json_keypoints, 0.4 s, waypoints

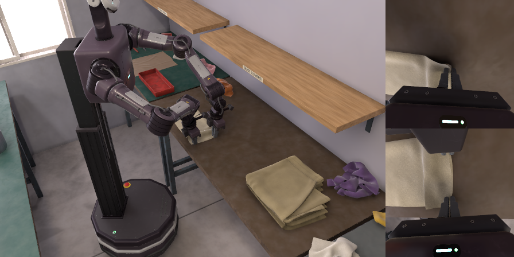R 411 -38 15, 11 20 -97, 51 -85 -12, 3. L 513 18 14, -10 7 -99, 49 -87 -11, 7. Base. Camera 551 -1492 1176, -8 80 -59, 100 5 -7
{"right": {"points": [398.0, -61.4, 131.8, 404.8, -27.9, 16.2, 416.7, -47.7, 13.5]}, "left": {"points": [524.7, 9.1, 133.0, 519.6, 6.1, 12.4, 506.6, 29.2, 15.3]}, "base": [0.0, 0.0, 0.000]}

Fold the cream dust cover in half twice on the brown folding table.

{"right": {"points": [394.7, -56.3, 127.9, 399.7, -20.2, 12.9, 413.1, -42.1, 9.5]}, "left": {"points": [520.8, 15.7, 128.9, 514.7, 14.4, 8.4, 501.7, 37.7, 11.8]}}
